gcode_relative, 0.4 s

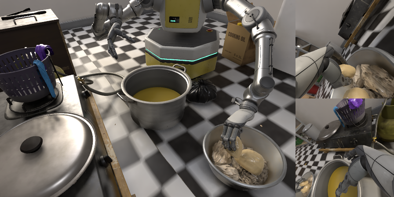R 558 -238 366, 38 78 -50, 69 -60 -41, 104, tips 9 -10 133, 25 112 135, 7 113 135, -11 113 131. L 880 304 129, 52 4 -85, -65 66 -37, 39, tips 14 -20 134, 24 -74 136, 6 -76 136, -11 -75 132. Camera 1409 136 742, -75 -24 -61, -26 96 -5

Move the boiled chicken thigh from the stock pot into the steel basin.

T1 G91 G1 X0.0 Y-0.1 Z0.0
T2 G91 G1 X0.2 Y-0.2 Z-37.6 A-0.2 B0.0 C0.1 S23.9
